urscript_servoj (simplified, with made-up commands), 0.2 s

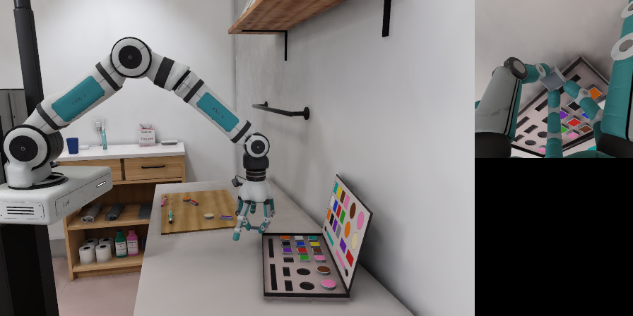R joints -13 45 87 0 48 22, 648 140 58, 0 0 -100, 99 -15 -1, 27, tips 0 -22 147, 107 -35 135, 13 17 147, -12 17 147, -104 -34 136. Torso joints 663. Base. Camera 717 -851 474, -12 97 -20, 99 12 -2
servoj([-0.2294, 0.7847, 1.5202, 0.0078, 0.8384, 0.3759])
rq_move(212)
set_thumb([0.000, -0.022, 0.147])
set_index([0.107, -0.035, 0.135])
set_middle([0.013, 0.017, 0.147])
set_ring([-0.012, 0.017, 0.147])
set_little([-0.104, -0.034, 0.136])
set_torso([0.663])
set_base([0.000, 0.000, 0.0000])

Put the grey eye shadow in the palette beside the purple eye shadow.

servoj([-0.1565, 0.8538, 1.3925, 0.0057, 0.8989, 0.2436])
rq_move(235)
set_thumb([0.000, -0.018, 0.146])
set_index([0.108, -0.035, 0.134])
set_middle([0.011, 0.014, 0.145])
set_ring([-0.010, 0.014, 0.146])
set_little([-0.104, -0.033, 0.137])
